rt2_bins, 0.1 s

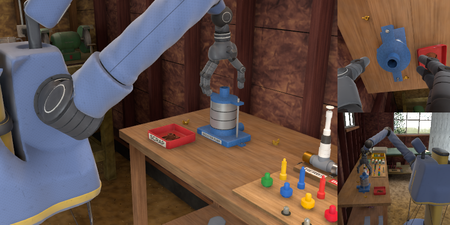R 706 -127 209, 6 -1 -100, -96 26 -6, 122, tips 0 -73 177, 15 71 178, -15 72 178. Base. Camera -262 -1198 594, 53 79 -32, 83 -56 -2

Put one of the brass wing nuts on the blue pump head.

0 128 128 123 128 128 128 53 128 128 128 128 128 128 128 128 128 128 128 128
